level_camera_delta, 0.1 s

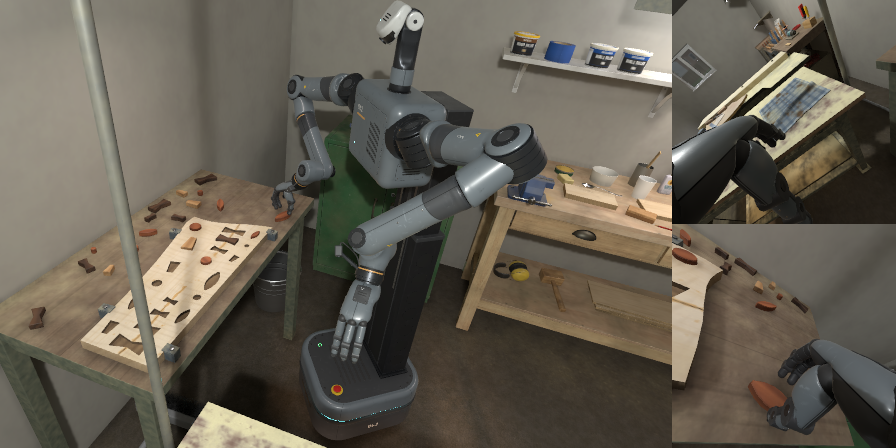R -113 840 1383, 0 100 0, -77 1 63, 43, tips 17 17 124, 26 77 125, 6 77 124, -13 40 67. L 105 741 682, 0 100 0, 31 0 95, 96, tips 17 13 122, 29 -106 123, 6 -107 125, -18 -107 121. Base. Camera 1725, 6 54 84, 99 -11 0

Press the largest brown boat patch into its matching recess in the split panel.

R500508500500500501499t500502500i500498500m500499500r500500500 L500500500 B500500500
